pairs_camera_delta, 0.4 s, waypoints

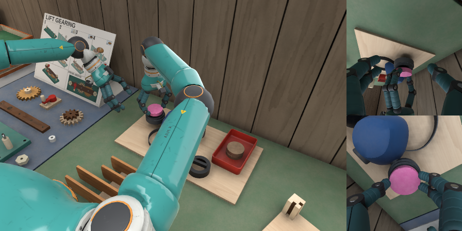R -66 -30 979, -1 76 65, -88 30 -37, 49, tips 0 -33 145, 12 33 147, -12 33 147. L -182 -61 981, 57 70 43, 20 -62 76, 86, tips 0 52 146, 12 -51 147, -12 -51 146. Base. Camera 691, 2 -77 -64

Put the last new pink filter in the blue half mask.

R: position x=+0 y=+6 z=+5 rotation rx=-0.1 ry=+0.3 rz=-0.2 grip=-15 thumb thumb_x=+0 thumb_y=+1 thumb_z=+0 index index_x=+0 index_y=+0 index_z=+0 middle middle_x=+0 middle_y=-1 middle_z=+0 | L: position x=+0 y=+1 z=+0 rotation rx=+0.0 ry=-0.2 rz=+0.0 grip=+1 thumb thumb_x=+0 thumb_y=+0 thumb_z=+0 index index_x=+0 index_y=+0 index_z=+0 middle middle_x=+0 middle_y=-1 middle_z=+0 | base forward=+0 left=+0 turn_left=+0.0
